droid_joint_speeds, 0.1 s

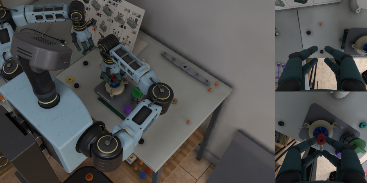R joints 84 0 -83 88 -97 97 -33, 391 92 172, 0 -1 -100, 50 -87 1, 20, tips 19 -18 130, 19 19 131, -19 9 127, -19 -7 127. L joints 111 74 -107 117 -83 91 -48, 417 310 202, 0 0 -100, 0 -100 0, 16, tips 19 16 131, 19 -16 131, -19 -16 131, -19 16 131. Torso joints 749. Base. Camera -145 -567 1230, 43 41 -81, 68 -73 0

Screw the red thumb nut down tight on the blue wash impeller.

[0.00, 0.00, 0.00, 0.00, 0.00, 0.00, 0.00, 0.95, 0.000, 0.000, 0.000, 0.000, 0.000, 0.000, 0.000, 0.000, 0.000, 0.000, 0.000, 0.000, 0.00, 0.00, 0.00, 0.00, 0.00, 0.00, 0.00, 0.86, 0.000, 0.000, 0.000, 0.000, 0.000, 0.000, 0.000, 0.000, 0.000, 0.000, 0.000, 0.000, 0.000, 0.000, 0.000, 0.00]
